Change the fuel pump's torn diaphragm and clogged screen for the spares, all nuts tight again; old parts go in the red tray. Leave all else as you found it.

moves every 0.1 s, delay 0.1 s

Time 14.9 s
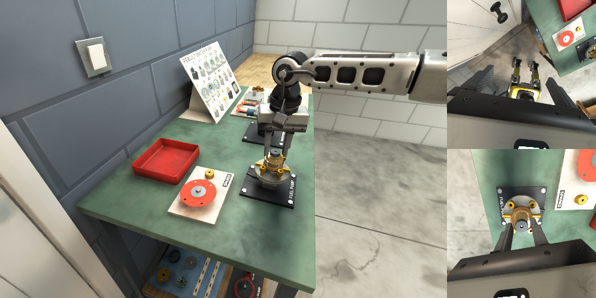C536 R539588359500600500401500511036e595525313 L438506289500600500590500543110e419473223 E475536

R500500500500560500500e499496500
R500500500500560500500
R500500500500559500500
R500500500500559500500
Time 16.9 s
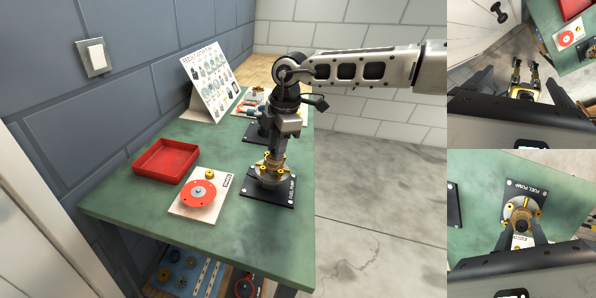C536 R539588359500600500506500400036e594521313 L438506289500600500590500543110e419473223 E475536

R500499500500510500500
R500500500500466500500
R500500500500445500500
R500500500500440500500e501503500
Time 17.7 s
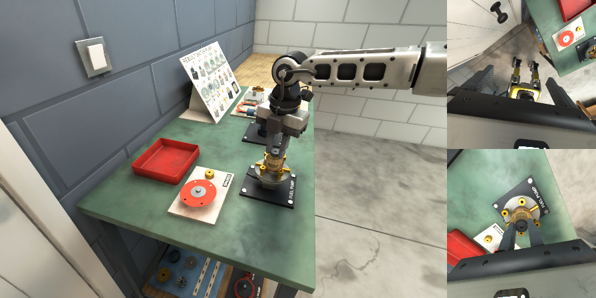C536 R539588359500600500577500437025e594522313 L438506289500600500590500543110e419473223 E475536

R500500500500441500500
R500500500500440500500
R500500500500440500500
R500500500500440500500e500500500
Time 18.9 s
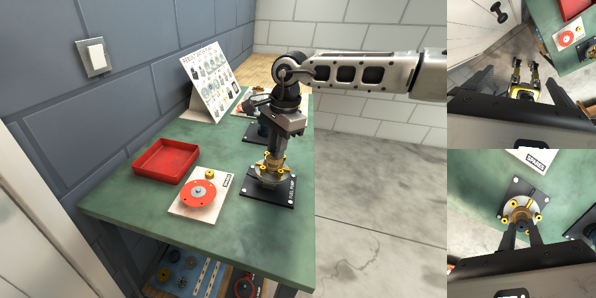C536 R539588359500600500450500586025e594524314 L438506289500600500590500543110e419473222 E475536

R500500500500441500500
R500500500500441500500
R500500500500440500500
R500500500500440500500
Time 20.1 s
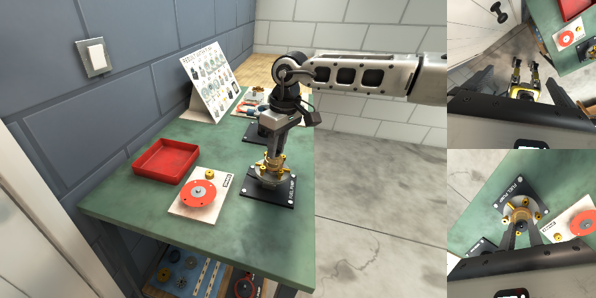C536 R539588359500600500422500437026e595526314 L438506289500600500590500543110e419473222 E475536

R500500500500559500500
R500500500500560500500
R500500500500560501500
R500500500500560501500e500496499
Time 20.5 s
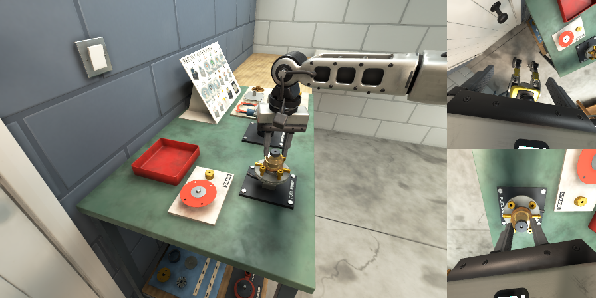C536 R539588359500600500402500520036e594526314 L438506289500600500590500543110e419473223 E475536

R500500500500560500500
R500499500500559500500
R500500500500559500500
R500501500500560500500
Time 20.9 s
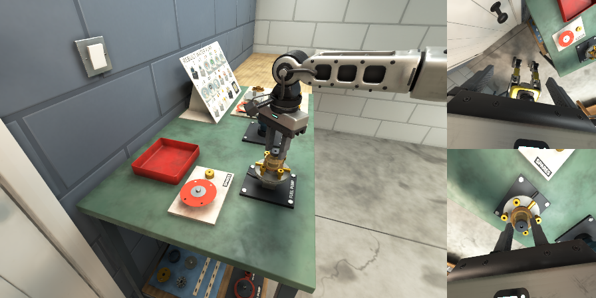C536 R539587359500600500453500588036e595524313 L438506289500600500591500543110e419473223 E475536

R500500500500560500500e499496500
R500500500500560500500
R500500500500559500500
R500500500500559500500
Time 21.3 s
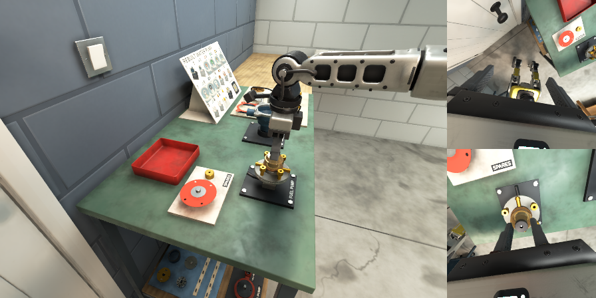C536 R539588359500600500540500592036e594523313 L438506289500600500591500543110e419473223 E475536

R500500500500560500500e499496500
R500500500500560500500
R500500500500560500500
R500500500500560500500
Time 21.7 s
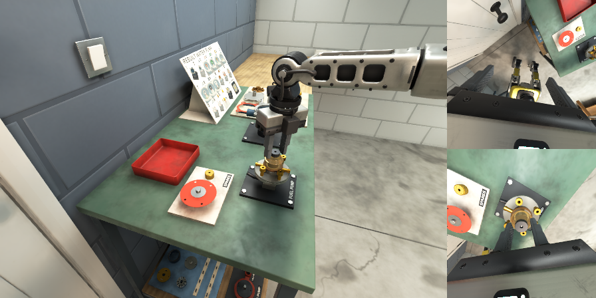C536 R539588359500600500596500527036e594523313 L438507289500600500590500543110e419473223 E475536

R500500500500560500500e498495500
R500500500500559500500
R500500500500559500500
R500500500500560500500
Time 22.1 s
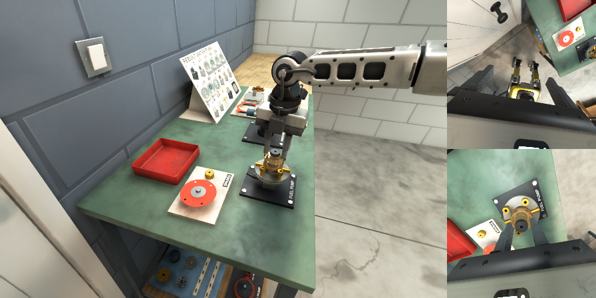C536 R539588359500600500581500442036e594521313 L438506289500600500590500543110e419473223 E475536

R500500500500560500500e498495500
R500500500500559500500
R500499500500559500500
R500500500500552500484
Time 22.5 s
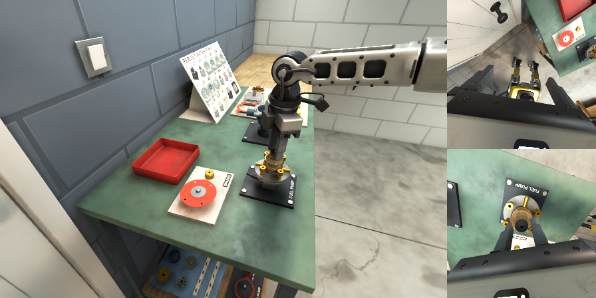C536 R539588359500600500506500400036e593520313 L438506289500600500591500543110e419473223 E475536

R500500500500511500500
R500500500500466500500
R500500500500444500500e500500500
R500500500500440500500
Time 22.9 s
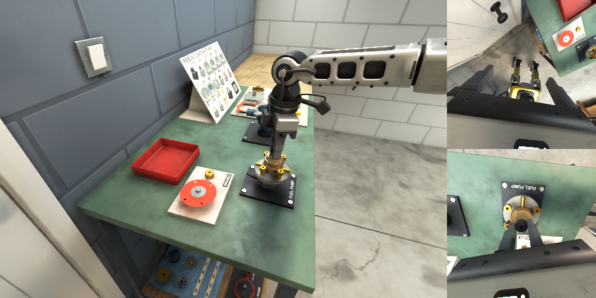C536 R539587359500600500499500400025e593521313 L438506289500600500590500543110e419473223 E475536

R500500500500440500500
R500500500500440500500
R500500500500440500500
R500500500500441500500e500501500
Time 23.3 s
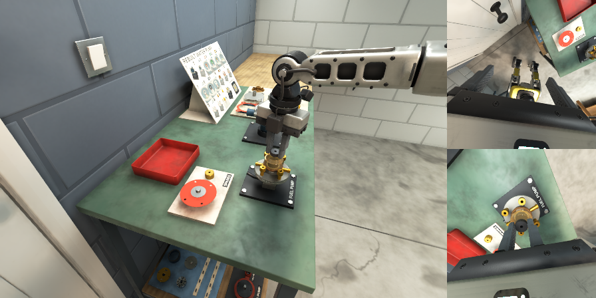C536 R539587359500600500584500446025e594522313 L438506289500600500591500543110e419473222 E475536

R500500500500441500500
R500500500500440500500
R500500500500440500500
R500500500500440500500e500499500
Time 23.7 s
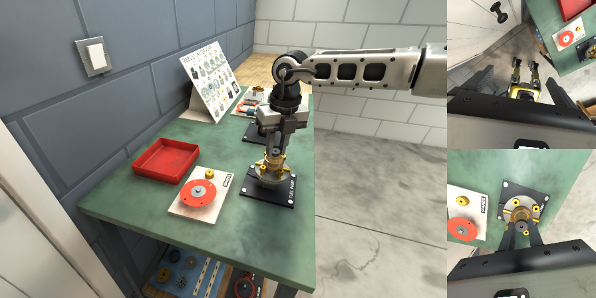C536 R539587359500600500595500531025e594523313 L438506289500600500591500543110e419473223 E475536

R500500500500440500500
R500500500500440500500
R500500500500441500500
R500500500500441500500
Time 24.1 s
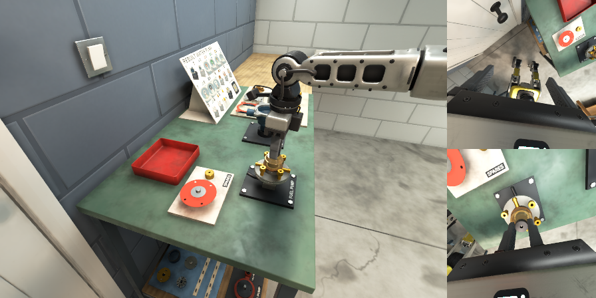C536 R539587359500600500536500593025e594523313 L438506289500600500590500543110e419473222 E475536

R500500500500440500500e501499499
R500500500500440500500
R500500500500440500500
R500500500500440500500
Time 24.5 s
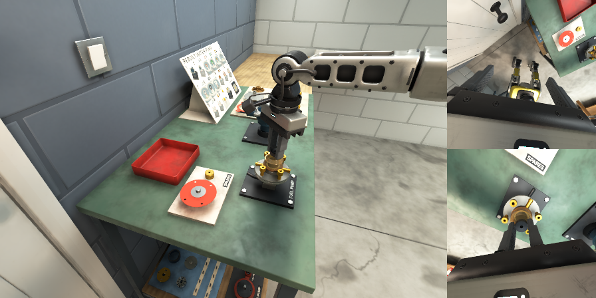C536 R539587359500600500450500587025e594524313 L438506289500600500590500543110e419473223 E475536

R500500500500440500500
R500500500500441500500e500500500
R500500500500441500500
R500500500500440500500
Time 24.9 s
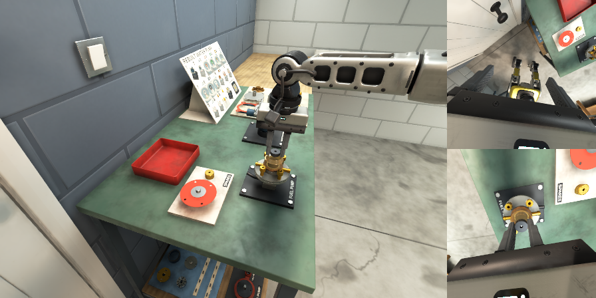C536 R539587359500600500401500516025e595525314 L438506289500600500591500543110e419473223 E475536

R500500500500440500500
R500500500500444500500e500500500
R500500500500465500500
R500500500500487500500
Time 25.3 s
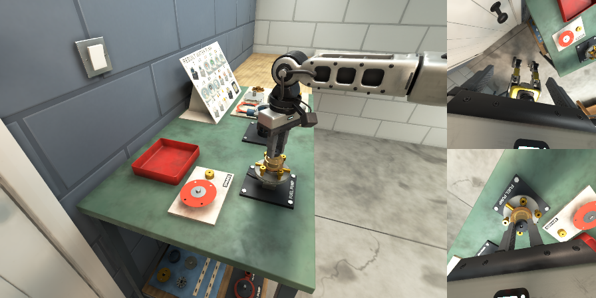C536 R539588359500600500422500438025e595526314 L438507289500600500591500543110e419473223 E475536

hold
hold
R500500500500525500511
R500500500500550500500
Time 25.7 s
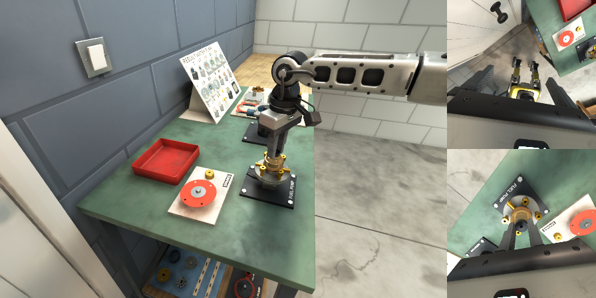C536 R539588359500600500422500437027e595526314 L438507289500600500590500543110e419473222 E475536

R500500500500559500500e500496499
R500500500500560500500
R500500500500560500500
R500500500500560501500
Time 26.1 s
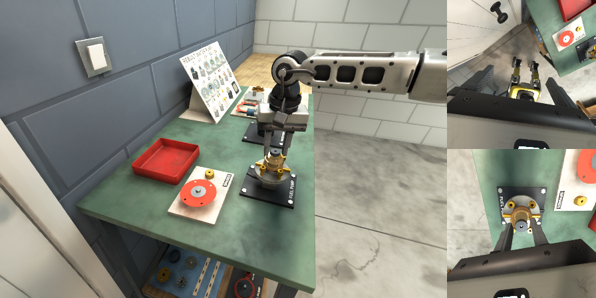C536 R539587359500600500402500520036e594525314 L438506289500600500590500543110e419473223 E475536

R500500500500560501500
R500500500500559500500e499496500
R500500500500559500500
R500500500500560500500
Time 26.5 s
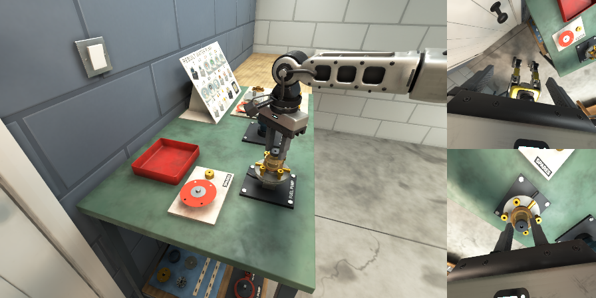C536 R539587359500600500453500589036e594525313 L438506289500600500591500543110e419473223 E475536

R500500500500560500500
R500500500500560500500e499496500
R500500500500559500500
R500500500500559500500
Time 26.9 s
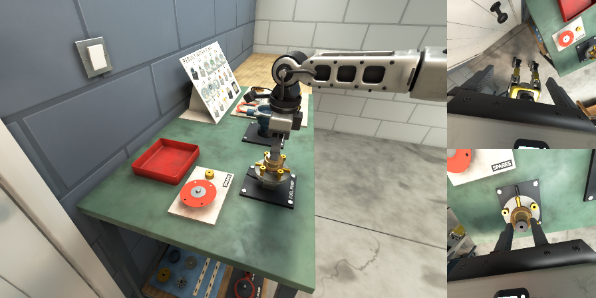C536 R539588359500600500540500592036e594524313 L438507289500600500591500543110e419473222 E475536

R500500500500560500500
R500500500500560500500e498495500
R500500500500560500500
R500500500500560500500
